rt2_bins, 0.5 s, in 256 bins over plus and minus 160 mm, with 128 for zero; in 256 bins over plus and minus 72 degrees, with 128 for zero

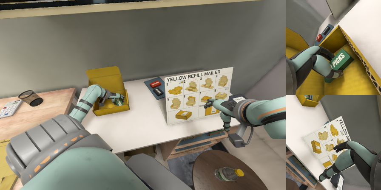R 394 -55 251, 21 -18 -96, 65 76 0, 81, tips 13 -10 103, 18 89 104, 3 89 105. L 338 476 19, 8 0 -100, -89 45 -7, 38, tips 13 -13 104, 18 -64 105, 4 -64 105. Base. Head 36 44. Camera 90 50 578, 54 42 -73, 59 -81 -4

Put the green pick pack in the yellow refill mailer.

0 128 128 128 128 128 128 1 128 128 128 128 128 128 128 128 128 128 128 128 128 128 128 81 128 139 128 128 118 128 128 119 128 128 128 128 128 128
